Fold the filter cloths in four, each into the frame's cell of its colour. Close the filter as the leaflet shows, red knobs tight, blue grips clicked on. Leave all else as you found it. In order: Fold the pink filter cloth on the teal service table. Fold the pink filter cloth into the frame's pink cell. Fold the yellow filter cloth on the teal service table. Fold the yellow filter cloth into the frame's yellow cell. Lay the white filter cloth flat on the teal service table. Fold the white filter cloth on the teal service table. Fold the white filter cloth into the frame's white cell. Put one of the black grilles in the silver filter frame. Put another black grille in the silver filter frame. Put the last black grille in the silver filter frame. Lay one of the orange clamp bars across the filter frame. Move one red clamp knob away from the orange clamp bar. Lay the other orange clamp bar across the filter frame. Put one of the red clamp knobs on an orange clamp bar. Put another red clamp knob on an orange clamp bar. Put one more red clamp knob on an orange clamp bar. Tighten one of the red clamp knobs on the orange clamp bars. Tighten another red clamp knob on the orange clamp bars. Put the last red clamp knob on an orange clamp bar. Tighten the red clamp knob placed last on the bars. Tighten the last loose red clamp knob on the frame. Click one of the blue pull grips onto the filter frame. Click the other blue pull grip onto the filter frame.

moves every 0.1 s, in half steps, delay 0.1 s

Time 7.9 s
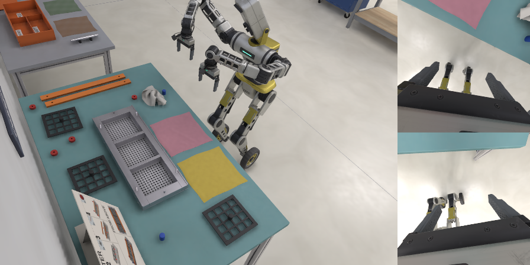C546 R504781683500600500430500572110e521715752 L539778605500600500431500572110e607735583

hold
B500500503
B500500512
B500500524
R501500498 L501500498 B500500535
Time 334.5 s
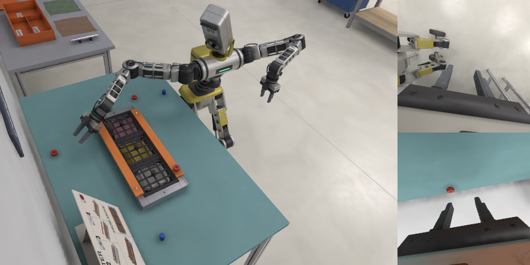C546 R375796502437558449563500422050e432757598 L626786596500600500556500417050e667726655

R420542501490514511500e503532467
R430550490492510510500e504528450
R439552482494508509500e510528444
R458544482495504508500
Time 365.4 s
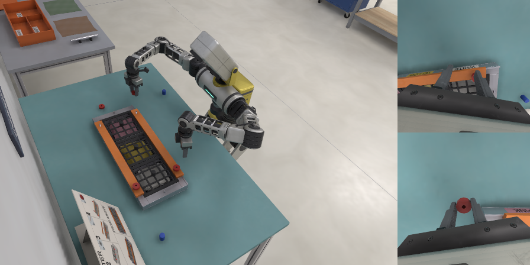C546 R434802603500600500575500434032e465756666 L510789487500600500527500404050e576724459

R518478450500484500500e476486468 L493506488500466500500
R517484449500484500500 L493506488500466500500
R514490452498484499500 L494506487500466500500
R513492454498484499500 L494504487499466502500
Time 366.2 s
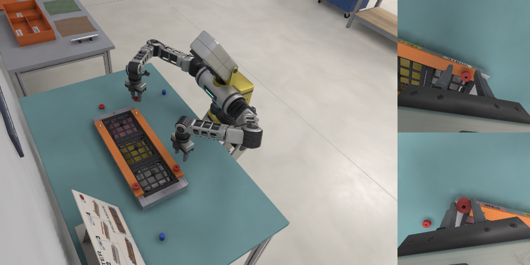C546 R440798583500600500589500454032e456754651 L507791481500600500572500430050e575723460

R510506459500484500500 L494506487500466500500e496512495
R510506459498484499500 L493506488500466500500e496514495
R508506469500488500500e490496475 L495506490500474500500
R506504480499492502500e495492485 L497504493500484500500
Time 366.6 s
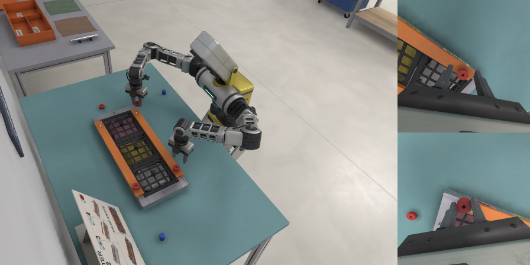C546 R443799574501600500594499465032e453754644 L506793479500600500587500450050e574725459

R502502489e499494494 L499502497500492500500
Re499498497 L500500500
hold
hold
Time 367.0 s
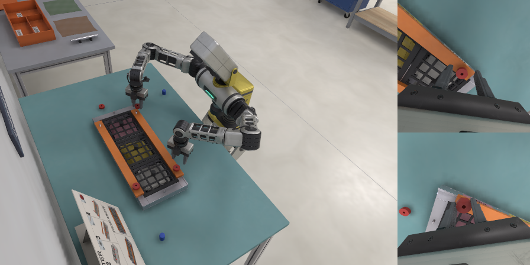C546 R443799572500600500595500468032e452753643 L506793478500600500589500455050e574725459

hold
hold
R499500497501498498500 L498502496500492500500
R497500493 L497504493500484500500
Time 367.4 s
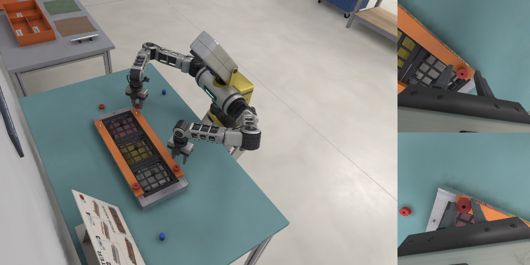C546 R443799572500600500595500468032e452753643 L506793478500600500589500455050e574725459

R498500489500498500500 L495506492500478500500
R499502487 L495506490500472500500
R497502486500498500500 L493506488500470500500e495508497
R497502486500498500500 L493508488500470500500e495516492
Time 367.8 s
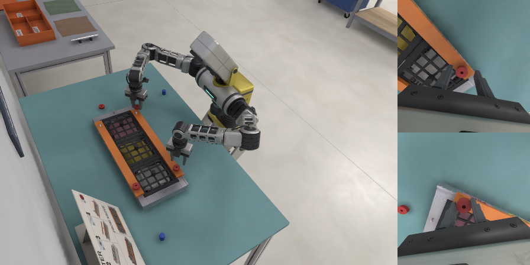C546 R443800570500600500595500469032e451753640 L505794476500600500596500473050e573726459

R498502484500498500500 L496508488500470500500e497514493
R497502486500498500500 L496506488498472499500
R498500489 L495504492500478500500
R499500494499498502500 L496504495500486500500
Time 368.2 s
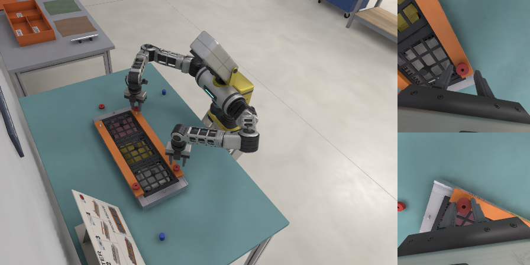C546 R442800566500600500596500470032e451753637 L504796474500600500600500494050e573728458

R499500497 L499502497499492502500
R500500500500500500500
L500500500500500500500
hold
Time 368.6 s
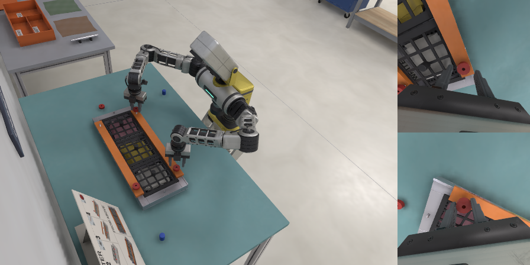C546 R442800566500600500596500471032e451753637 L503796473499600500600501499050e573728458

L500500500500498500500
R500502500 L500502500500486500500
R498506499 L500504500500470500500
R498508499 L498506499500464500500
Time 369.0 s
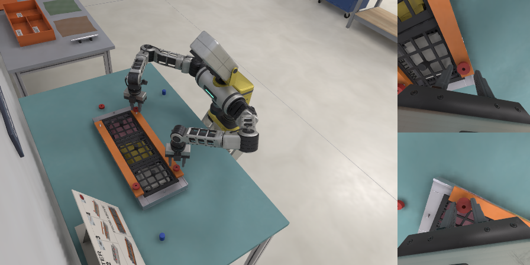C546 R442800566500600500596500471032e450753637 L503797473500600500600500506050e573728458

R500506500 L498504499500464500500
R501506498 L498504499500462500500e499512494
R500506500 L500504500500466500500
R500504500 L501504498500478500500
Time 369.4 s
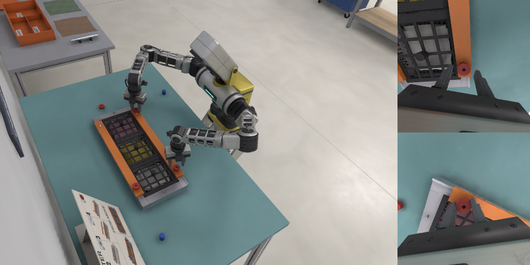C546 R442802566500600500596500471032e450754637 L503798473500600500594500534050e572729457

hold
hold
R500502500 L500504500500488500500
L500508500500474500500
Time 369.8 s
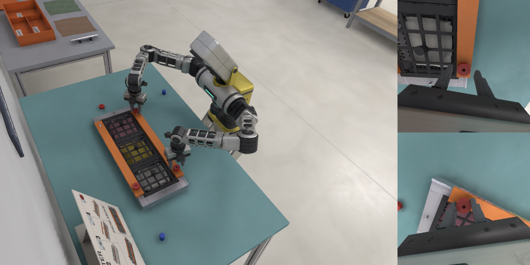C546 R442802566500600500596500471032e450754637 L503798473500600500591500541050e572729457

R500502500 L500510500500470500500
R500504500 L500510500500470500500
L500510500500468500500
R500502500 L500510500500468500500
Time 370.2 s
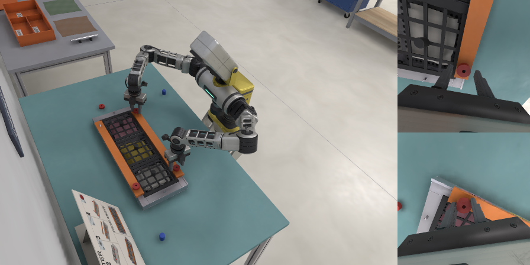C546 R442803566500600500596500471032e450754637 L503800473500600500580500560050e572729457

R500502500 L500510500500468500500
R500504500 L500510500500470500500
L500510500500470500500
R498504499 L500510500500470500500
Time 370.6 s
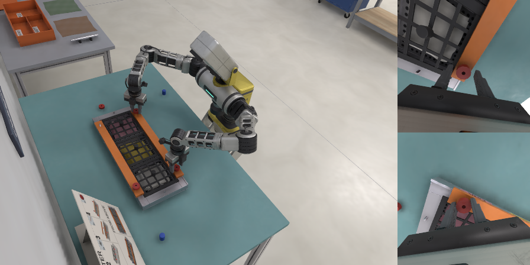C546 R442803566500600500596500471032e450754637 L503802473500600500563500577050e571729457

L500506500500482500500
hold
hold
hold
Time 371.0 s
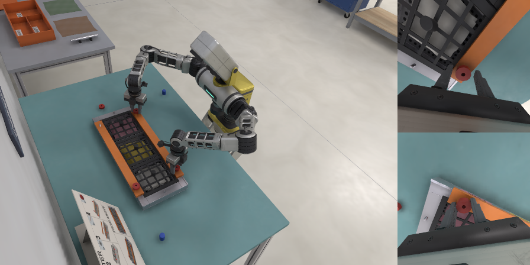C546 R442803566500600500596500471032e450754637 L503803473500600500554500584050e571729457

hold
hold
L499500497
hold
L498500499
hold
hold
L500500500500500500470
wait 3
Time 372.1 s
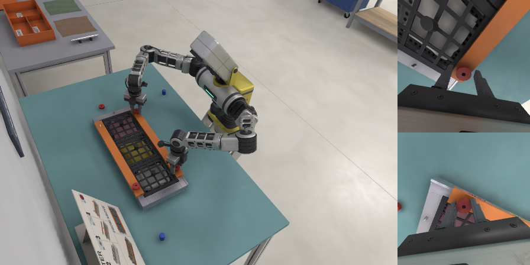C546 R442803566500600500596500471032e450754637 L503803473500600500555500584050e571729457

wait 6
L498502499
L498504499
hold
hold
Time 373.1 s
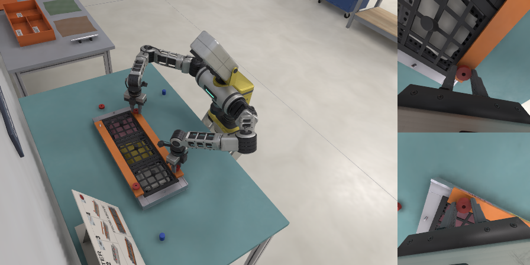C546 R442803566500600500596500471032e450754637 L503803473500600500555500584032e571729457

R498506499500546500500 L498504499500546500500
R498506499500592500500 L498504499500592500500e502510497
R498504499500610500500 L498504499500610500500
R498504499500612500500 L498504499500612500500
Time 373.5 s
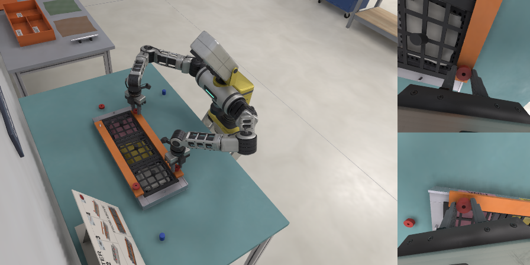C546 R442803566500600500568500426032e450755637 L503803473500600500589500545032e571731457

R498504499500612500500 L498504499500612500500
R498504499500612500500e500496500 L498504499500612500500e501510496
R498504499500614500500 L498504499500612500500
R498504499500614500500 L498504499500612500500
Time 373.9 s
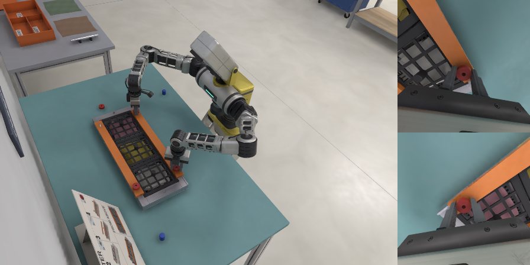C546 R442803566500600500491500400032e450754637 L503803473500600500593500464032e572734456

R498504499500612500500e501496503 L498504499500612500500
R500504500500604500500 L498504499500606500500
R500504500500566500500 L498504499498568499500
R500504500500524500500
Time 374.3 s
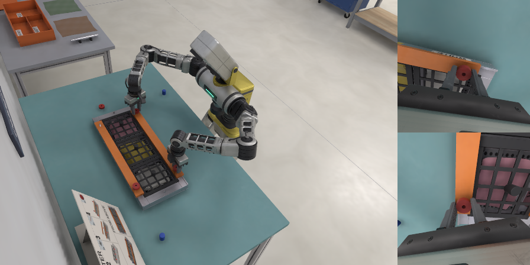C546 R442803566500600500430500429032e450754637 L503803473500600500549500413032e572736455

L498504499500504500500
hold
hold
R500504500500546500500 L498504499500544500500
R500504500500592500500 L498504499500590500500e500506500
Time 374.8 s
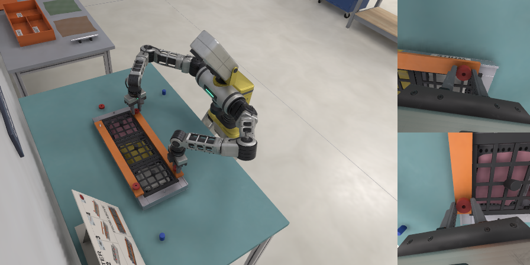C546 R442803566500600500426500433032e450754637 L503803473500600500544500410032e572736454

R500504500500608500500e501494498 L498504499500608500500
R500504500500610500500 L498504499500610500500e498508499
R500504500500610500500 L498504499500612500500
R500504500500610500500 L498504499500612500500
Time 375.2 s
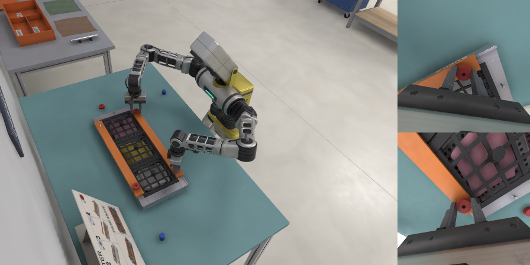C546 R442803566500600500400500508032e451752637 L503803472500600500466500406032e572738454

R500504500501612498500 L498504499500610500500
R500504500501612498500 L498504499500610500500e501506498
R500504500500610500500 L498504499500610500500
R500504500500610500500 L498504499500610500500
